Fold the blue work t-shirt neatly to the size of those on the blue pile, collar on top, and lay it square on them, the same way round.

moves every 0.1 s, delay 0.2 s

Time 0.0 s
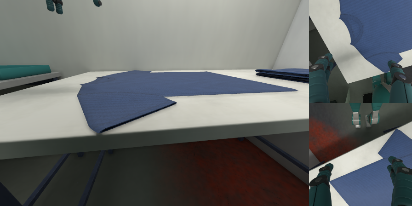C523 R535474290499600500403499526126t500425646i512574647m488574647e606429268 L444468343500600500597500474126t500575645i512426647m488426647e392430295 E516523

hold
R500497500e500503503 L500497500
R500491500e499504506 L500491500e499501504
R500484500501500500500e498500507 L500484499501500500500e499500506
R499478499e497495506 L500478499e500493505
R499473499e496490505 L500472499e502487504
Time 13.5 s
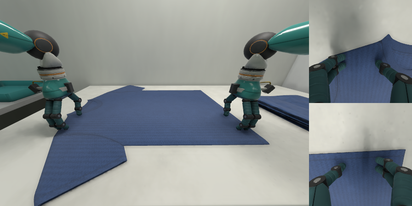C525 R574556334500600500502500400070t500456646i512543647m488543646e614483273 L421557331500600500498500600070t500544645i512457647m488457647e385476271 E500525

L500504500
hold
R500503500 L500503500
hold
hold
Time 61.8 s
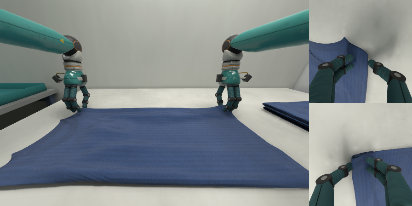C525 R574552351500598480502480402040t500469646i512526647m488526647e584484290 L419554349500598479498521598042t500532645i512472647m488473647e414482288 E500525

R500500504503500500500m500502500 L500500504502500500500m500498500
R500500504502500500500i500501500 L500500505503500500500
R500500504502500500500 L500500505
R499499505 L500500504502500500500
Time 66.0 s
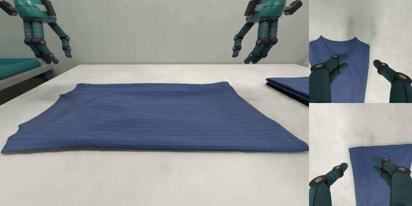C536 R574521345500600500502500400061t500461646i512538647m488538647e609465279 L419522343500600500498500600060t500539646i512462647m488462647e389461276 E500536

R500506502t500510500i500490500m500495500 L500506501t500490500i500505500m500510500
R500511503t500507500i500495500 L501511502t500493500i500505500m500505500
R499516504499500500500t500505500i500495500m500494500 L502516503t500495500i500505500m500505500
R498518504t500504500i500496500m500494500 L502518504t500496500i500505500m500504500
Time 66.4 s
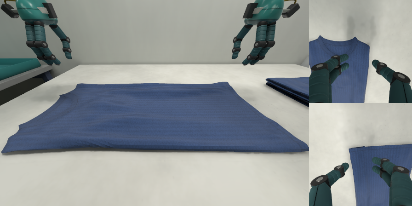C536 R574523346500600500502500400051t500466646i512533647m488535647e609466280 L419524343500600500498500600051t500534646i512465647m488467647e389461276 E500536

R499519505t500504499i500497499m500497499 L501520504499499500500t500499500i500502500m500501500
R499520505499500500500t500513497i500491498m500491498 L501520504t500492498i500506499m500506499
R499521505t500501500i500498500m500498500 L502520504t500499500i500503500m500502500
R499520505 L502520504t500493499i500506499m500505499
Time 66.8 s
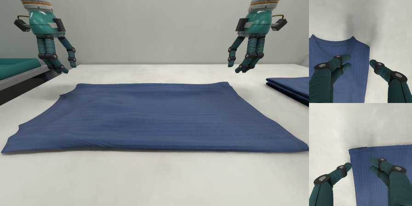C536 R573531348500600499502499400041t500471645i512529646m488529647e607470281 L420533345500600498498502600044t500530646i512469647m488470647e391465277 E500536

R498520505e493506504 L502520503t500502501i500501500m500499500
R499518505500500500500m500501500 L501518503499500499500i500499500
R499516505i500501500 L501517503
R499513503499500500500t500499500 L501513503i500499500
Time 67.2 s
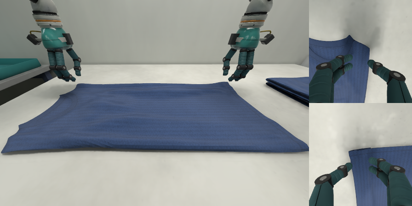C536 R572540350500600498502498400039t500472645i512527646m488527647e603474283 L421541346500600498498502600036t500526645i512474646m488473646e394470279 E500536

R499508502 L501507502
L500503501
hold
hold
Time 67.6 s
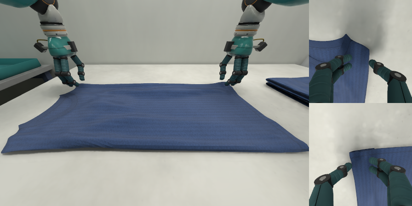C536 R572545351500600497502497400040t500471645i512528647m488528647e600477284 L421546347501600497498503600039t500529646i512472646m488472646e396473280 E500536

hold
R500502500 L500502499
R500504500 L501504499
R499507499 L501506499
R499508499 L501507499
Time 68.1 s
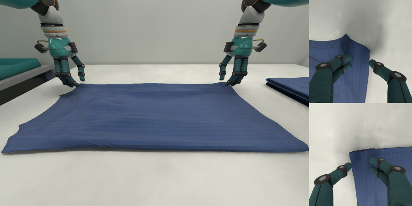C536 R572545351500600497502497400040t500471645i512528647m488528647e600477284 L421547347501600497498503600039t500529646i512472646m488472646e396473280 E500536

R499508499 L501508499
R500508499 L501508499500501501500
R500507500 L501507499
R500505500 L501505500
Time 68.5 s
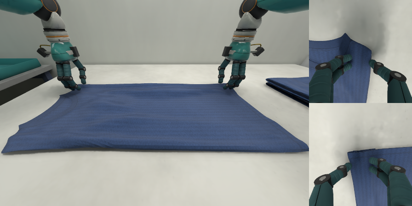C536 R572549351500600497502497400040t500471645i512528647m488528647e600479284 L422550347500600497498503600039t500529646i512472646m488472646e396475280 E500536

hold
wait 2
L500501499
R500502500 L500502499
R500503500 L500503500
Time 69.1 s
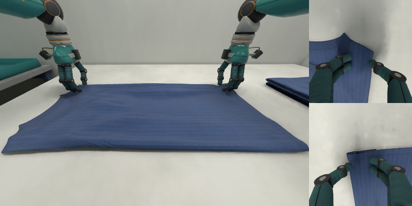C536 R572550351500600497502497400040t500471645i512528647m488528647e600480284 L422552347500600497499503600039t500529646i512472646m488472646e397476281 E500536

R500503500 L500503500
R500503500 L500503500
R500504500 L500504500
L500504500
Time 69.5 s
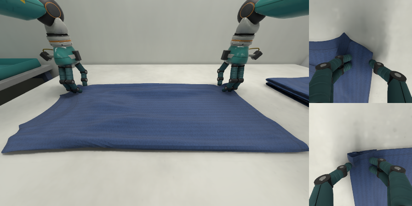C536 R572551351500600497502497400040t500471645i512528646m488528647e599480284 L422553347500600497499503600039t500529646i512472646m488472646e397476281 E500536

R500503500 Lm500500501
R500504500
hold
Ri500501501m500501501
hold
Lt500501499
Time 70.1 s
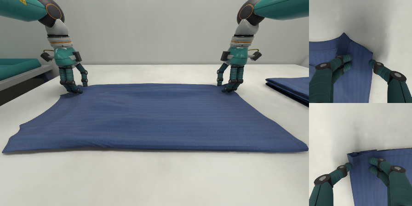C536 R572552351500600497502497400040t500471645i512527646m488527646e599481284 L422553347500600497499503600039t500529646i512472646m488472646e397477281 E500536

R500503500m500502501
Li500499501
Ri500502501
Lt500500501
Rt500505500i500496500m500496500 Lt500497501i500505500m500504501
R500503499i500495500 L500503499t500496501
R500503498t500505500i500495500m500495500 L500503498t500495500i500506500m500505500
R500503498501500500500t500505500i500495500m500495500 L499503498t500495500i500506500m500505500
R500503498t500505500i500495500m500496500 L499503498t500494500i500506500m500505500
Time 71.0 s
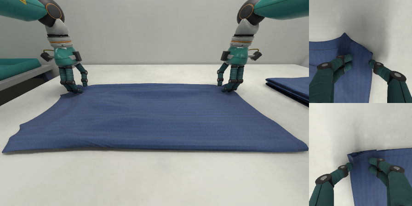C536 R572552351500600497502497400034t500474645i512525647m488526646e599481284 L422553346500600497499503600036t500527646i512475647m488474647e397477281 E500536

R500503498t500505500m500496500 L500503498t500495500i500506500
R500503498t500505500i500496500m500496500 L500503498t500495500i500506500m500504501
R500503498t500505500i500496500m500496500 L500504498t500495500i500506500m500504501
R500503498t500505500i500496501 L500504497t500495500i500506500m500504501
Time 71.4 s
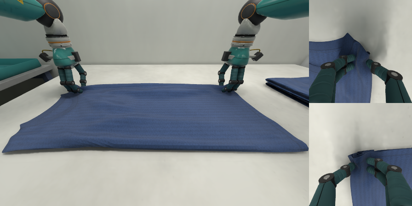C536 R572552349500600497502497400024t500480646i512521646m488521646e601481284 L422553345500600497499503600024t500521646i512481647m488479646e396476280 E500536

R500503498t500505500i500496501m500497501 Lt500495500i500506500m500504501
R500503498t500506500i500496501m500497501 L499503498t500494500i500506500m500504501
R500504497t500506500i500495500m500496501 L499503497t500494499i500506499m500505500
R500504497t500507499i500494500m500496500 L500504497t500494499i500507499m500505500
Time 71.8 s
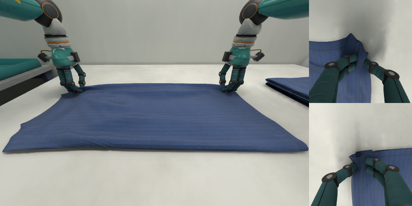C535 R572552348500600498502498400016t500484646i512517647m488517646e602480283 L422553344500600497499503600013t500516646i512487647m488484646e395476280 E500536

R500504497t500502499i500494500m500495500 L500504498t500496499i500507499m500505500
R500504497i500494500m500495500 L500503498t500498499
Ri500494500m500495500 Li500507499m500505500
Ri500494499m500495500 Li500507499m500505500
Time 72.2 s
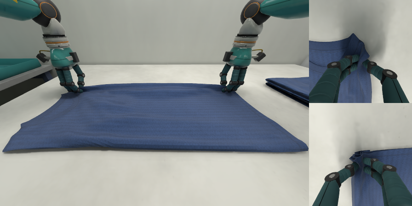C536 R572552347500600498502498400008t500488646i512512647m488513646e603480282 L422553343500600497499503600006t500513646i512492647m488488647e394476279 E500536

R500504500i500498499m500495500 Lt500497499i500507499m500505500
Rm500494500 Lt500491497i500507497m500505498
Rm500494499 Lt500479491i500515492m500513494
Rt500509496i500494497m500494497 Lt500470483i500522487m500520489
Rt500520491i500485494m500486493 Lt500468481i500523486m500521488
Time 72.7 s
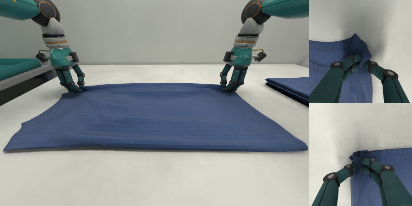C535 R572551347500600498502498400007t500485646i512510647m488509647e604480282 L422553343500600497499503600005t500516647i512495648m488492647e393476279 E500536

Rt500529484i500478489m500479489 Lt500469482m500521489
R500503500t500529483i500477489m500478488
Lm500520490
hold
R500502500 L499502499
R500501499 L499501498
R500498498 L500499497
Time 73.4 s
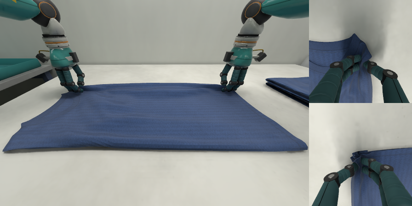C536 R572551347500600498502498400002t500488645i512507646m488508646e604480282 L422553343500600498499502600001t500513646i512496647m488494645e394476278 E500536

R501495496 L499495496
R501491494 L499490495
R501488492 L499487493
R501485490499500500500 L499485491
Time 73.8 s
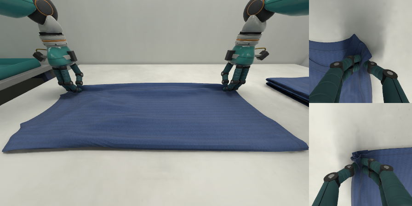C536 R572550345500600498502498400002t500488645i512507646m488508646e605479281 L422551341500600497498503600001t500513646i512496647m488494645e392475277 E500536

R501483488 L499482489499499500500
R501482486499500500500 L499481487
R501481485 L499481485499500499500
R501480484499500500500 L499481484
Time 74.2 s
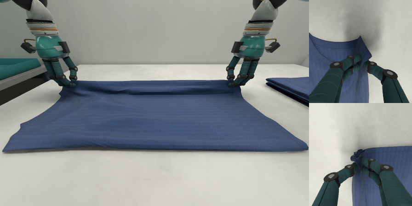C536 R572543340500600497502497400002t500488645i512507646m488508646e609476278 L422544337500600497498503600001t500513646i512496647m488494645e388471275 E500536

R501481483498500500500 L499481484498500500500
R501482483 L499481483
R500482482 L500481483
R500481482498500500500 L500482482498500500500
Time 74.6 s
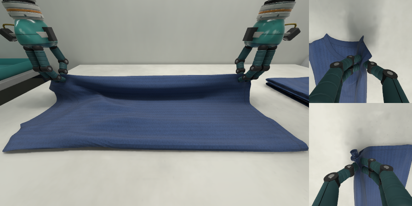C536 R573534333500600496502496400002t500488645i512507646m488508646e615471275 L422535330500600496498504600001t500513646i512496647m488494645e384466270 E500536

R500482481 L500483481
R500483481 L500483481
R501483481499500500500 L500482481499501500500
R500482481498500500500 L500482481498500500500
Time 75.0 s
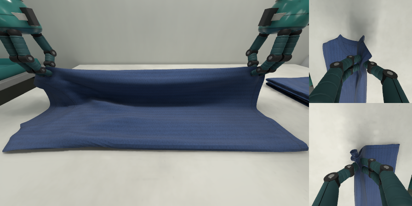C536 R573526325501600494502494400002t500488645i512507646m488508646e619467270 L422527322500600494498506600001t500513646i512496647m488494645e379461265 E500536

R500483481 L500483480498500500500
R500483481 L500484481
R500482481498500501500e507487490 L500483481498500500500
R500483481e506488491 L501483481
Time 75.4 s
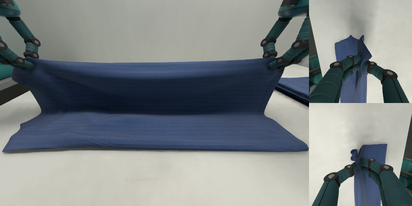C536 R573518317501600493502493400002t500488645i512507646m488508646e623463266 L422519313500600493498507600001t500513646i512496647m488494645e376456260 E500536

R500483481e506489490 L500483481
R500483482499500500500 L500483481499500500500
R500482482498501500500 L500482481498500500500
R500483481 L500483481
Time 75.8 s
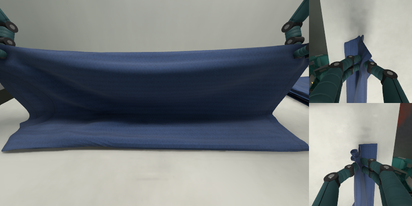C536 R573509308500600492502492400002t500488645i512507646m488508646e626457261 L422511305500600492498508600001t500513646i512496647m488494646e373452255 E500536

R501483481499500500500 L500483481
R501483481498500500500 L500483480498500500500
R500483481 L500483481
R500483481 L500484481
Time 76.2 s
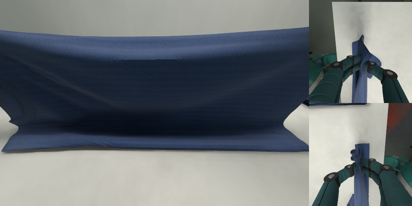C536 R573502300500599490502490401002t500488645i512507646m488508646e628453256 L422503296500599490498510599001t500513646i512496647m488494646e371448249 E500536

R500483480499500500500 L499484481498500500500
R500484481498500500500 L500484481
R500485483 L500485482
R500487484 L500487484499500500500
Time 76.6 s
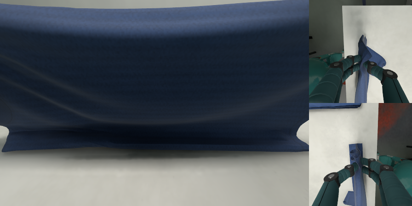C536 R573494291501599488502488401002t500488645i512507646m488508646e630449252 L423496287500599488498512599001t500513646i512496647m488494646e369445244 E500536

R501488486499500500500 L500488486
R500490489 L500490489
R500493492499500500500 L500493492499500500500
R500495494 L500495494
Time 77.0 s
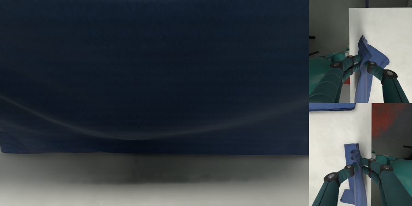C536 R574488284500599487502487401002t500488645i512507646m488508646e632446248 L423490281500599487498513599001t500513646i512496647m488494646e368442239 E500536

R500497496 L500497496499500500500
L500498498
hold
R501499500
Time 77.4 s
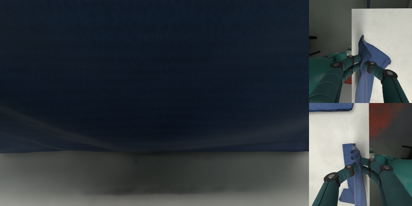C536 R573487282500599487502487401002t500488645i512507646m488508646e632445246 L423488278500599486498514599001t500513646i512496647m488494646e368441237 E500536

hold
R500500500
hold
hold
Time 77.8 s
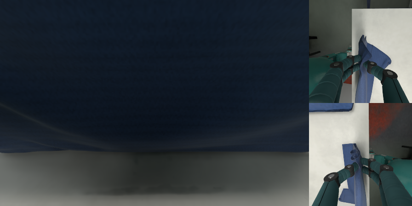C536 R574486281500599486502486401002t500488645i512507646m488508646e632445246 L423488278500599486498514599001t500513646i512496647m488494646e368441237 E500536

hold
hold
hold
hold
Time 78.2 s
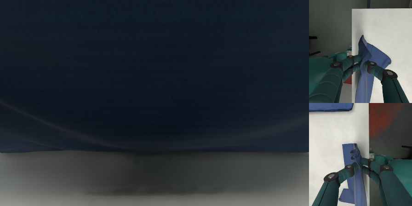C536 R574486282500599486502486401002t500488645i512507646m488508646e632445246 L423488278500599486498514599001t500513646i512496647m488494646e368441237 E500536

hold
hold
hold
hold
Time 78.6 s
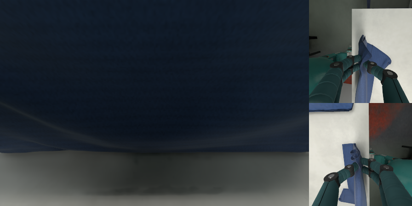C536 R574487282500599486502486401002t500488645i512507646m488508646e632445246 L423488278500599486498514599001t500513646i512496647m488494646e368441237 E500536

hold
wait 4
R500498499 L499499499
R500497498 L499497498
R501495496 L500494497
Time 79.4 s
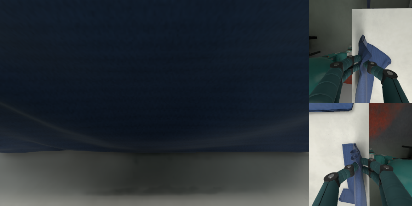C536 R574486281500599486502486401002t500488645i512507646m488508646e632445246 L423488278500599486498514599001t500513646i512496647m488494646e368441237 E500536

R501493495 L500493495
R501492493 L499492493501500499500
R500492492 L499492492
R500493491501500500500 L499493492501501500500
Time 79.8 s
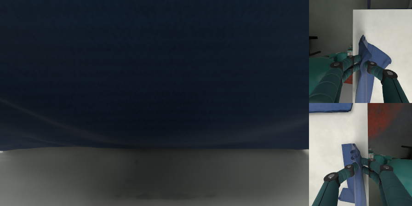C536 R574484280500599487502487401002t500488645i512507646m488508646e632444245 L423486277500599486498514599001t500513646i512496647m488494646e368441236 E500536

R501496491 L500496492
R501499492 L500499492
R500501492 L499501492
R500503492 L499504492
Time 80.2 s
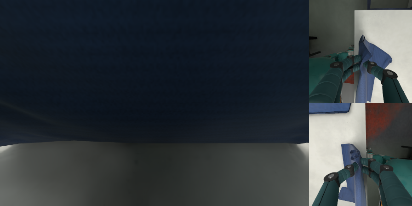C536 R574482276501599488502488401002t500488645i512507646m488508646e633442242 L423483273500599488499512599001t500513646i512496647m488494646e367440233 E500536

R500506492 L500506493
R501508492 L500508493
R501510492 L500510492
R500512492 L500512492
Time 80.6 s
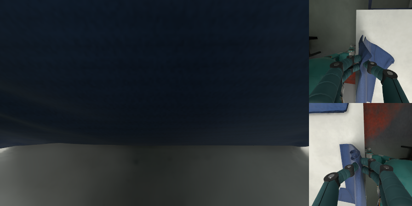C536 R574484272501599488502488401002t500488645i512507646m488508646e634442239 L423485269500599488499512599001t500513646i512496647m488494646e367439229 E500536

R500514493 L500514493
R500514494 L500514494
R500512495 L500512496
R500508497 L500508497
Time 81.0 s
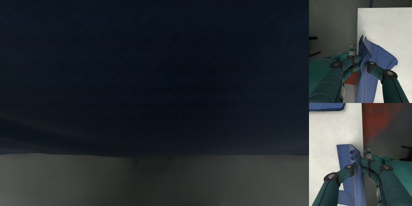C536 R574489269501599487502487401002t500488645i512507646m488508646e635442235 L423490267500599488499512599001t500513646i512496647m488494646e366439226 E500536

R500504499 L500505498
R501502499
hold
R500500500
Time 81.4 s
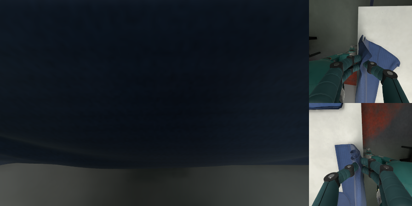C536 R574493268501599488502488401002t500488645i512507646m488508646e635442233 L423494265500599488499512599001t500513646i512496647m488494646e366439224 E500536

hold
hold
hold
hold
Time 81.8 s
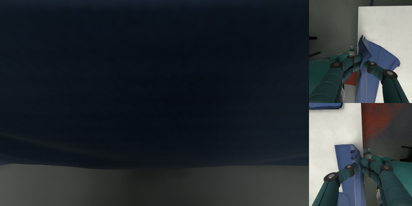C536 R574493268501599488502487401002t500488645i512507646m488508646e635442233 L423494265500599488499512599001t500513646i512496647m488494646e366439224 E500536

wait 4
R500501501 L500501501
R500502502 L500502502
R500503505 L500503505
R500504507 L500504507
R500505509 L500506509
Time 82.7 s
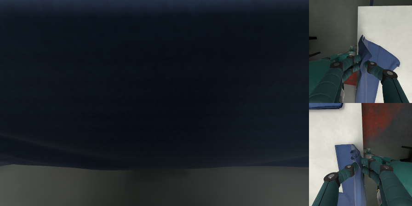C536 R574493269501599488502488401002t500488645i512507646m488508646e635442234 L423495266500599488499512599001t500513646i512496647m488494646e366439225 E500536

R500507511 L500507511
R500509513 L500508513
R500509516e498503511 L500509515
R499509517 L500510517501499500500
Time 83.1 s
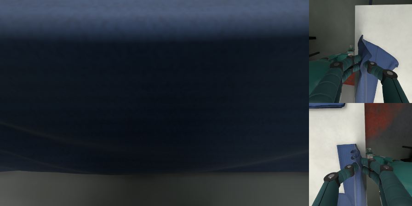C536 R574496273501599487502487401002t500488645i512507646m488508646e635444237 L423497270500599487499513599001t500513646i512496647m488494646e366441228 E500536

R499510517 L500510517
R500511517 L500510517500500500500e504502514
R500509517 L500508517e504503514
R500508517 L500508518500500500500
